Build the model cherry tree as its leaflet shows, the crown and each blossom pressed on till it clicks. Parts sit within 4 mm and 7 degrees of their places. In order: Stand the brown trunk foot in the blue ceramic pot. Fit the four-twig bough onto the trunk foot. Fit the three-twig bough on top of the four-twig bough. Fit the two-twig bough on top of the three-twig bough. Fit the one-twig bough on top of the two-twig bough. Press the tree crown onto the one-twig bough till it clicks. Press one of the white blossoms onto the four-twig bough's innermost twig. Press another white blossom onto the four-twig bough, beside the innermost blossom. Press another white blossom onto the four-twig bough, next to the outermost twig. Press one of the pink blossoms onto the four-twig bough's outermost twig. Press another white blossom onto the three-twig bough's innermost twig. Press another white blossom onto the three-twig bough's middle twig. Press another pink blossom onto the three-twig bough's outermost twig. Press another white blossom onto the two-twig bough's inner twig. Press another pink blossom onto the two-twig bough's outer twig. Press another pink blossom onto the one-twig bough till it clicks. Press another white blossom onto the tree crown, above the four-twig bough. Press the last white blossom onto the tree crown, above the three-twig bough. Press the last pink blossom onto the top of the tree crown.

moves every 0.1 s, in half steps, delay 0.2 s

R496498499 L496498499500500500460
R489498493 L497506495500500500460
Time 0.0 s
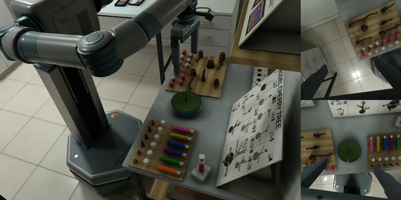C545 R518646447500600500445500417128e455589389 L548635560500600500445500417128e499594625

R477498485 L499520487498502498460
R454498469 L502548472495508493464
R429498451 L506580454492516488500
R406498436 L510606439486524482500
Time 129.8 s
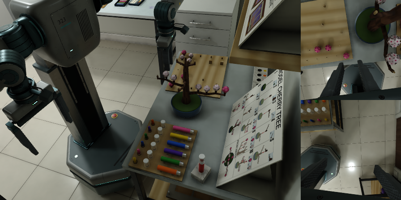C545 R407646367500600500445500417128e328599342 L502682484500600500468500405038e536592558

L501564513
L501538506
L500518502
L500506502
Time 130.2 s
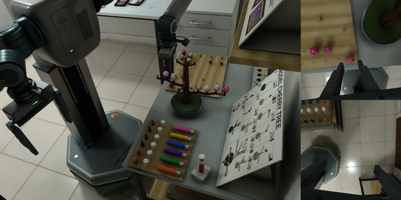C545 R407646367500600500445500417128e328599342 L502695486500600500469500405038e536599559

hold
hold
L500512502
L500530502
L502554500
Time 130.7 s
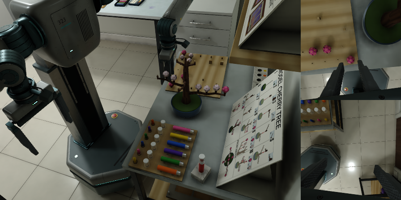C545 R407646367500600500445500417128e328599342 L502696487500600500469500405038e536601559

L502570500498500500500
L502564502
L500550502
L500526502
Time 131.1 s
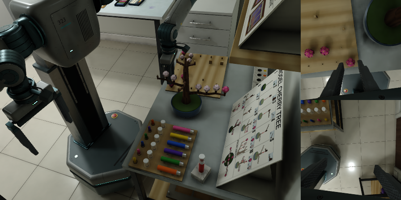C545 R407646367500600500445500417128e328599342 L502704486500600500469500405038e537606558

L500512502500500500462
Le501494494
hold
hold
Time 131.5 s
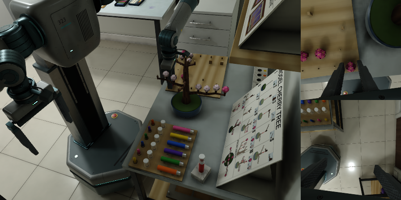C545 R407646367500600500445500417128e328599342 L503710486500600499469499405026e537610558

L498498502
L498488502
L498472502
L500444502
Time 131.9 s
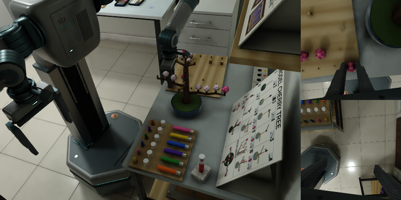C545 R407646367500600500445500417128e328599342 L503710486500600500469500405025e537609557

L499418504
L497394505500502500500
L495374505e494424519
L490360498500504500500e492410510
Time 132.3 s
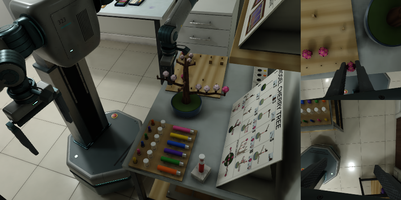C545 R407646367500600500445500417128e328599342 L502703487500600499469499405025e537605559

L484352488502504500500e491404494
L475356466502504500500e491404465
L465366445502506500500
L454388420
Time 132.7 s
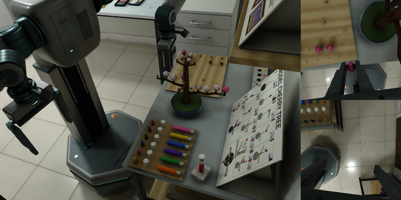C545 R407646367500600500445500417128e328599342 L501677486500600499467499406025e535587560

L446410402502504500500
L447440400
L452464411500502500500
L464484434
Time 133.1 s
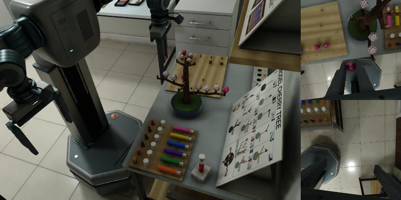C545 R407646367500600500445500417128e328599342 L495661474500600500465500406025e534577548

L477496458e492494445
L486500478e496496472
hold
hold
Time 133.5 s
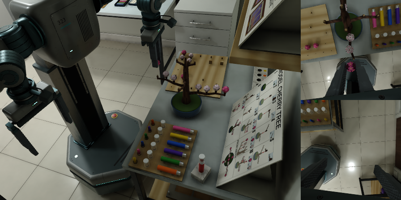C545 R407646367500600500445500417128e329599342 L488656461500600501464501407025e532573531

hold
hold
L502510502
L502520502498500502500
L502530502
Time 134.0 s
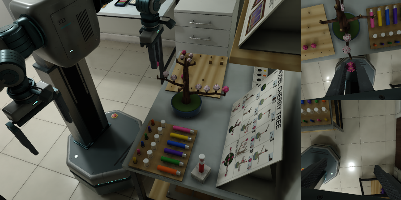C545 R407646367500600500445500417128e328599342 L488656460500600500464500407025e532573530

L502532502
L502532502
L500532502
L500526502
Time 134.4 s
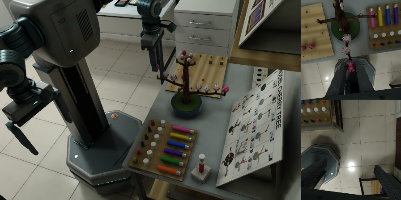C545 R407646367500600500445500417128e328599342 L488661460499600499464499407025e533575530

L500520502
L500516502
L499512504
L499508504
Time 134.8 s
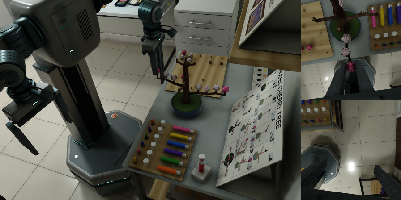C545 R407646367500600500445500417128e328599342 L488665459500600499464499407025e534579529

hold
hold
hold
L500508502498500498500
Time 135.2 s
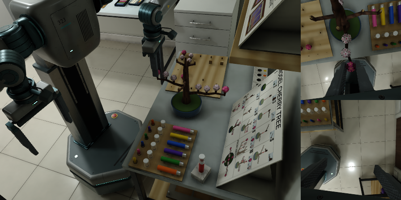C545 R407646367500600500445500417128e328599342 L488667460499600499464499407025e534580529

L500514502499500496500
L497520503497500493500
L497520503
L497520503497500495500
L497522503499500496500
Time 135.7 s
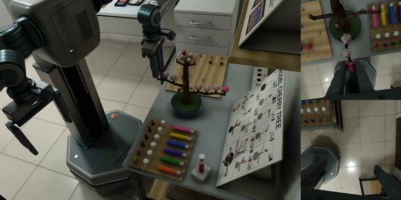C545 R407646367500600500445500417128e328599342 L488669460502600498464499407025e534581528

hold
hold
L503506503501500504500
L507494504503500507500
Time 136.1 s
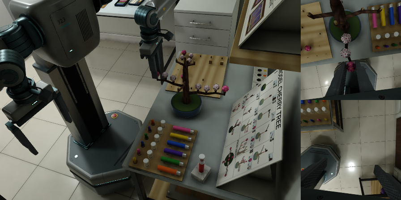C545 R406646367500600500445500417128e329599342 L487670460504600498464499407025e534581527

L508482502502500509500e501492515
L503476503e499486512
L502478502e498484508
L500486502500500500500
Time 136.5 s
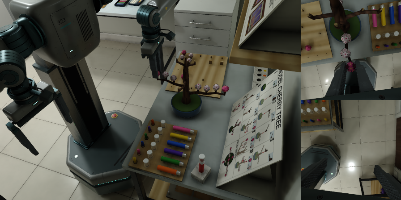C545 R407646367500600500445500417128e329599342 L488669460501600499464499407025e534581528

hold
hold
hold
L497494503500500500513
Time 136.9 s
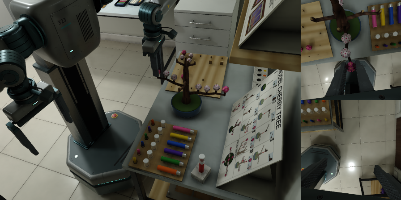C545 R407646367500600500445500417128e328599342 L489667459500600499464499407025e534579529

hold
hold
hold
L500492502
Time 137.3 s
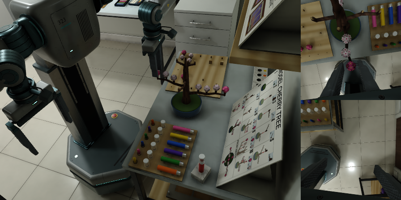C545 R407646367500600500445500417128e328599342 L488666460500600499464499407038e534578529

L500480502
L503466507
L507458516500496500500
L519460535500488500500
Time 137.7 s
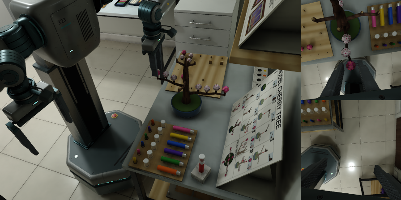C545 R407646367500600500445500417128e328599342 L488664459500600499464499407038e533578529

L533468563500476500500
L550486589500466500500
L563508613500456500500
L570532626500450500500e498534653
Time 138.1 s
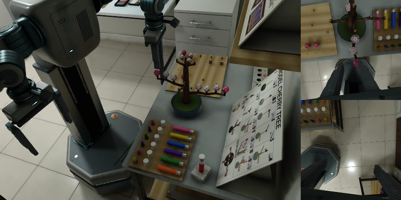C545 R407646367500600500445500417128e328599342 L492658466500600499472499404038e533575537

L573554631502446500500e492546656
L571570631502448500500e484558654
L571580631502452500500e474568652
L571586631502456498500e465572648
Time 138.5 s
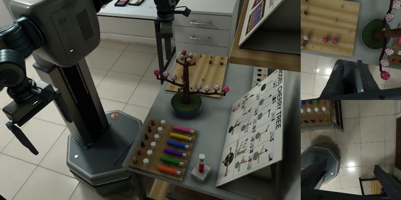C545 R407646367500600500445500417128e328599342 L504664486500600499500499400038e533579562

L571588631502460498500e454568641
L571588631502462498500e445564633
L571586629500466498500e437556625
L565580621500470498500
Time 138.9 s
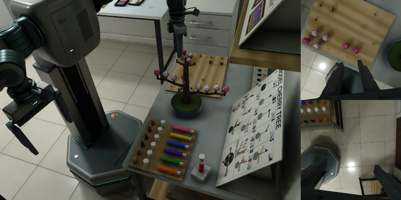C545 R407646367500600500445500417128e328599342 L515679508499600500526500403038e527591587

L558570607500476498500
L545554584502484498500
L532538558502490498500
L519522533500494498500
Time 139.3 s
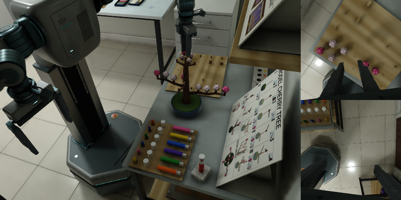C545 R407646367500600500445500417128e328599342 L526692528499600499542500409038e516600607

L507510516
hold
L500500502
hold
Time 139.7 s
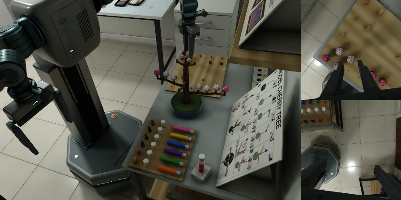C545 R407646367500600500445500417128e329599342 L530696533500600500545500411038e512603613

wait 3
L496498499
hold
L498498498
hold
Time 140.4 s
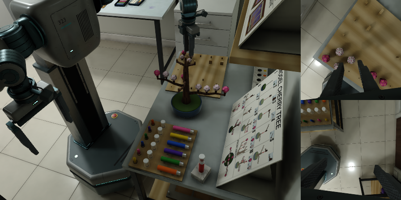C545 R407646367500600500445500417128e329599342 L529696533500600500545500411038e512603613

hold
L498498502
hold
L498506502
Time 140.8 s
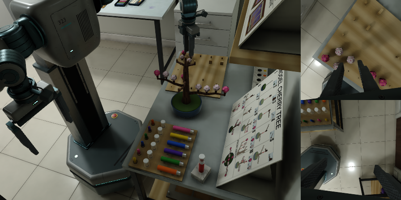C545 R407646367500600500445500417128e329599342 L530696533500600500545500411038e513603612

L500520502
L502542502
L502562502502500500500
L502568500
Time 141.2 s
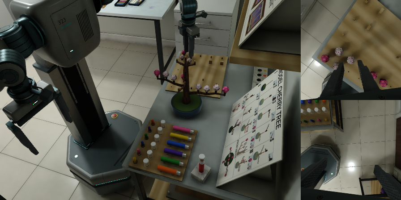C545 R407646367500600500445500417128e329599342 L530698533500600500545500411038e513603612

L500558500
L500536502
L498516502
L498504502498500500462
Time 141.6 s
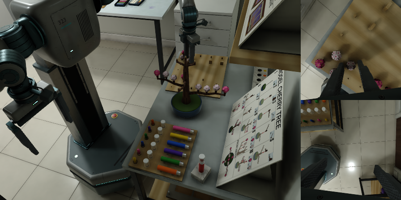C545 R407646367500600500445500417128e329599342 L530709533500600501545501411038e515606609

Le503494497
hold
hold
L500492500
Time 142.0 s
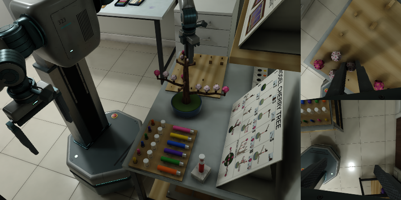C545 R407646367500600500445500417128e328599342 L530710533500600500545500411025e516606608

L500478500
L495452493
L486422480
L472398461
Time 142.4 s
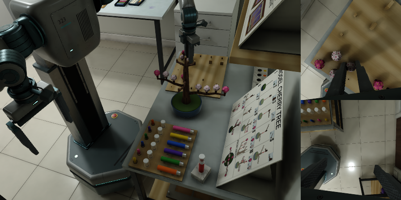C545 R407646367500600500445500417128e328599342 L530708533500600500545500411025e516605609

L459380437
L449372419e538448439
L441372405e549436421
L439374396e553428403
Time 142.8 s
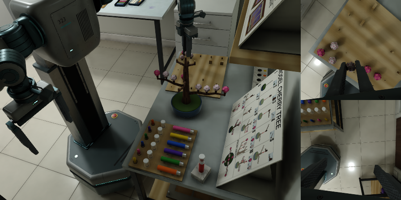C545 R407646367500600500445500417128e328599342 L526691526500600500545500411025e516602608

L439380390500502502500e552426389
L442384386e547420375
L442386382500502502500e539414365
L446390377500502500500
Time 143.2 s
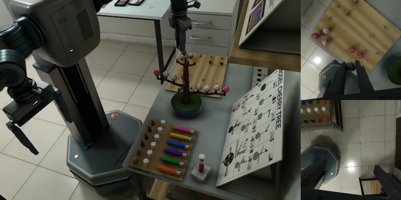C545 R407646367500600500445500417128e329599342 L516671508500600500545500411025e524590594

L448394374
L454398369500502502500
L459402364500502502500
L467410357498504502500e492432353
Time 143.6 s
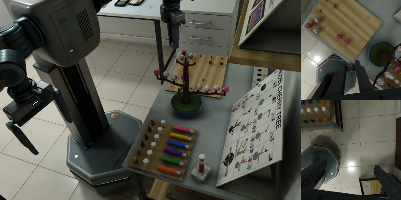C545 R407646367500600500445500417128e329599342 L507650484500600501544501410025e531572565

L476420351e484440351
L492436353
L509460359498502500500
L528492375
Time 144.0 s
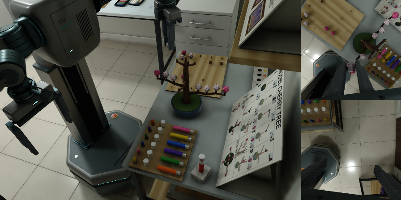C545 R407646367500600500445500417128e328599342 L503638462500600501542501409025e530564546

L544526397498502500500
L549556427
L549578454497502497500
L538580476e512546476
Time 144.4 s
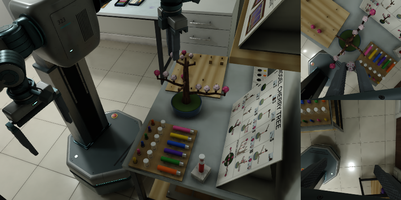C545 R407646367500600500445500417128e328599342 L509638440499600501541502409025e528565523

L523566491
L511544498
hold
L501508504500500500500
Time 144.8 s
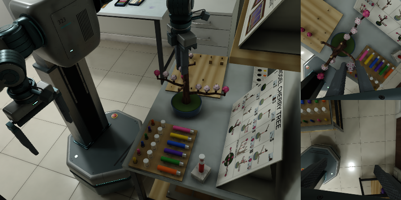C545 R407646367500600500445500417128e328599342 L513650436500600500541500409025e530571519

hold
hold
hold
hold
